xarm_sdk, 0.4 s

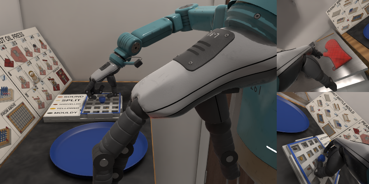R 471 -415 51, 5 1 -100, 98 19 5, 22, tips 17 21 106, 17 73 107, 6 44 73. L 446 244 237, 0 0 -100, -100 0 0, 96, tips 15 12 123, 21 -106 124, 4 -106 125. Base. Camera 517 422 391, -20 -92 -35, -98 21 0
right.set_servo_cartesian([470.9, -414.6, 50.6, 176.9, -0.1, 100.9])
right.set_gripper_position(198)
right.move_thumb(16.8, 20.9, 106.1)
right.move_index(16.8, 73.0, 107.2)
right.move_middle(6.5, 43.6, 73.4)
left.set_servo_cartesian([446.1, 243.7, 236.7, -180.0, -0.1, -90.0])
left.set_gripper_position(850)
left.move_thumb(15.2, 12.0, 123.1)
left.move_index(21.2, -105.7, 124.2)
left.move_middle(4.1, -106.2, 125.3)
base.move(0.0, 0.0, 0.0)

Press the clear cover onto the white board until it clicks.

right.set_servo_cartesian([462.3, -412.8, 87.1, 177.0, -0.2, 100.9])
right.set_gripper_position(197)
right.move_thumb(16.7, 21.1, 106.0)
right.move_index(16.5, 73.5, 107.7)
right.move_middle(6.5, 43.6, 73.6)
left.set_servo_cartesian([446.0, 243.7, 236.8, -180.0, -0.1, -90.0])
base.move(-0.2, -0.1, 0.0)
